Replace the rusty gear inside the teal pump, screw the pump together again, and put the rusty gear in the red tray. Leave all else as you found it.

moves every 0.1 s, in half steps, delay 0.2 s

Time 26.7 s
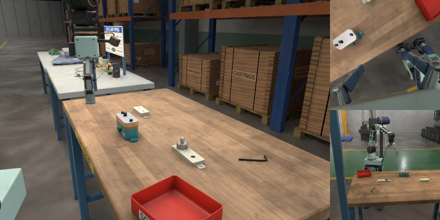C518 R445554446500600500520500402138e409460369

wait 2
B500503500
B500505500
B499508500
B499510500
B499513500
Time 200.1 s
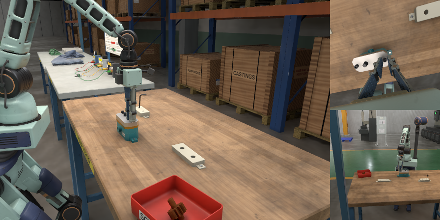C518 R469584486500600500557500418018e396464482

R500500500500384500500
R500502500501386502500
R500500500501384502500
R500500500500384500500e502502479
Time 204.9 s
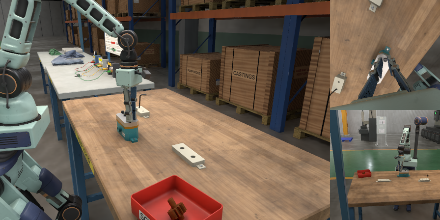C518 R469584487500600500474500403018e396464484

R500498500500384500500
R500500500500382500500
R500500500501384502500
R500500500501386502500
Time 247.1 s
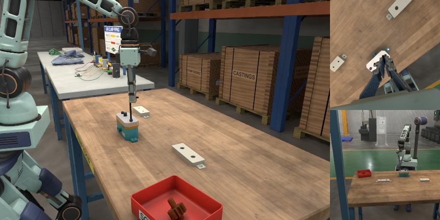C518 R471566486501600499499499400005e389461484

R500500500
R500500500500498500500
hold
hold
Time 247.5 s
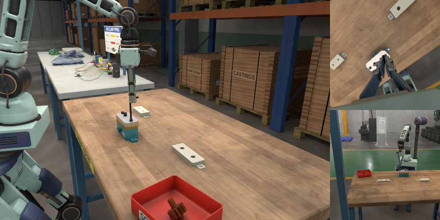C518 R471566486501600500503500400005e389461483

R500494500
R498486501500498500500
R498474507500492500500
R493468518500482500500
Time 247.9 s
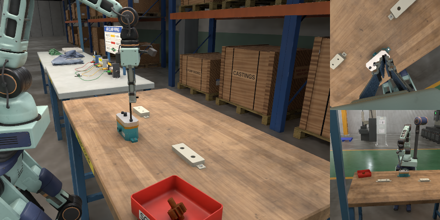C518 R471565486501600500504500400005e389461483

R482472546500450500500
R471478574500420500500
R463488590500402500500
R464500592501400502500
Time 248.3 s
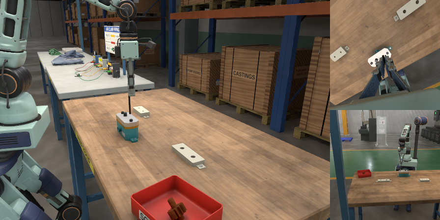C518 R469559491501600501522500403005e385460483

R471512574501422502500
R480518553501450502500
R489512526501476502500
R498504507
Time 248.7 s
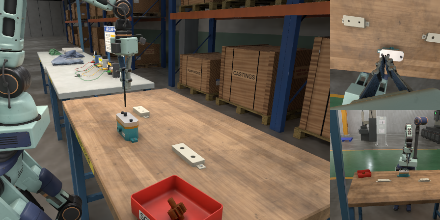C518 R462559509501600501579500438005e382460485

R500500500502500499500
hold
hold
R502500499
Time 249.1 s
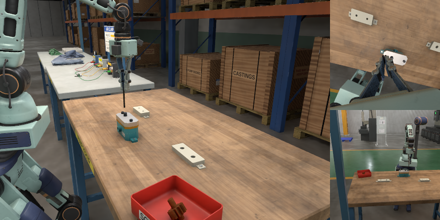C518 R460560513500600501585500447005e382460486

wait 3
R499502498
R498504497
R496506495
R495506496
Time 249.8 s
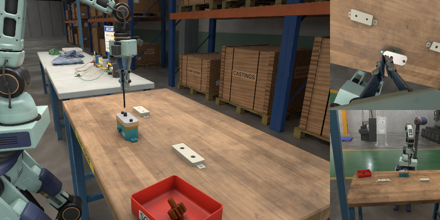C518 R460561513501600501585500447005e382460486

R495506496
R495506496
R495506494
R495506494
